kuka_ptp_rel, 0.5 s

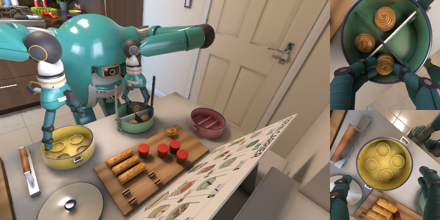R joints 138 96 -98 131 -72 83 110, 394 -264 906, 0 0 -100, -65 76 0, 126, tips 0 -75 145, 12 74 146, -12 74 146. L joints 129 46 -83 133 -88 83 -22, 344 23 855, 15 0 -99, -72 -68 -11, 29, tips 0 24 145, 12 -23 147, -12 -22 147. Torso joints 355. Camera 862 -325 1283, -58 58 -57, 64 76 12

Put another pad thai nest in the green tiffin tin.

R: PTP_REL {A1 -0.01, A2 0.05, A3 -0.01, A4 0.04, A5 -0.02, A6 -0.02, A7 -0.02}
L: PTP_REL {A1 1.11, A2 0.55, A3 1.40, A4 -0.24, A5 2.16, A6 0.77, A7 -0.63}
L: GRIP(32.8)
L: SET_thumb({thumb_x 0.0, thumb_y 5.7, thumb_z 0.3})
L: SET_index({index_x 0.0, index_y -5.1, index_z 1.0})
L: SET_middle({middle_x 0.0, middle_y -5.0, middle_z 1.0})
